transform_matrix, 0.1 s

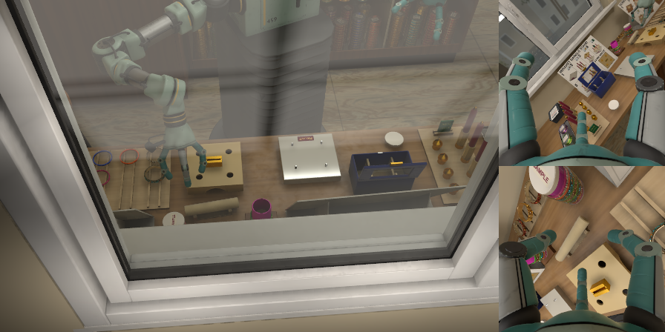R 505 -501 116, 48 -9 -87, -85 17 -49, 87, tips 0 -51 146, 44 26 146, -44 26 147. L 434 274 350, 60 -79 -7, -79 -59 -15, 142, tips 0 82 147, 71 -41 147, -71 -41 147. Base. Camera 1416 -694 1294, -57 24 -78, 41 91 -2
right matrix: -0.191 -0.854 0.483 0.505 -0.982 0.167 -0.092 -0.501 -0.002 -0.492 -0.871 0.116; gripper: 0.087; thumb: 0.000 -0.051 0.146; index: 0.044 0.026 0.146; middle: -0.044 0.026 0.147
left matrix: -0.079 -0.793 0.604 0.434 -0.149 -0.590 -0.794 0.274 0.986 -0.153 -0.072 0.350; gripper: 0.142; thumb: 0.000 0.082 0.147; index: 0.071 -0.041 0.147; middle: -0.071 -0.041 0.147
base: 0.000 0.000 0.000

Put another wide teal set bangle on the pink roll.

right matrix: -0.284 -0.839 0.464 0.458 -0.959 0.247 -0.140 -0.534 0.003 -0.485 -0.874 0.104; index: 0.044 0.026 0.147
left matrix: -0.080 -0.793 0.604 0.434 -0.150 -0.590 -0.794 0.274 0.985 -0.154 -0.071 0.350
